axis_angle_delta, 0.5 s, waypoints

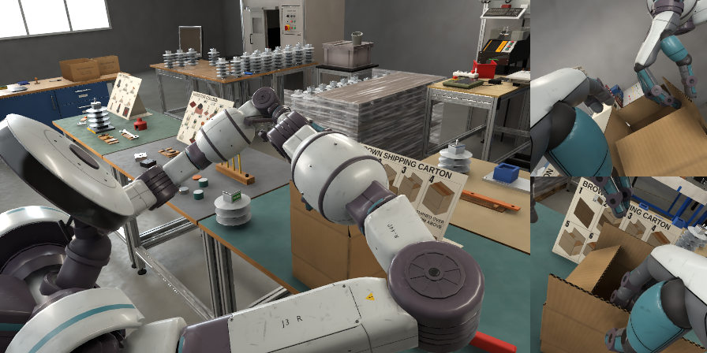R 719 -29 293, 1 14 -99, 100 -5 0, 15, tips 22 39 153, 34 74 155, 9 76 155. L 840 104 334, 1 -53 -85, 0 85 -53, 119, tips 21 24 146, 30 -140 147, 6 -141 148. Base. Camera 26 -706 796, 57 72 -41, 77 -64 -5

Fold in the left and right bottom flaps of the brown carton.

right gripper: 0.0; thumb: -0.1 1.0 0.0; index: 0.0 -0.9 0.0; middle: 0.0 -1.0 0.0
left thumb: 0.0 0.0 0.0; index: 0.0 0.0 0.0
base: 0.0 0.0 0.0
